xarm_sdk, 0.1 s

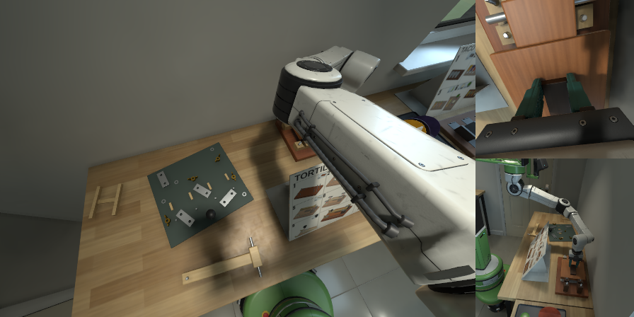R 822 -293 100, 0 0 -100, 100 1 0, 40. Base. Head -17 63. Camera 503 176 618, 43 -13 -89, -29 -96 0
arm.set_servo_cartesian([822.2, -293.5, 99.9, 179.9, 0.0, 90.4])
arm.set_gripper_position(359)
base.move(0.0, 0.0, 0.0)
head.move(-17.2, 63.0)

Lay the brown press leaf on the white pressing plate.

arm.set_servo_cartesian([821.5, -293.1, 99.4, 180.1, 0.5, 90.4])
arm.set_gripper_position(256)
base.move(0.1, 0.2, 0.0)
head.move(-17.1, 63.0)
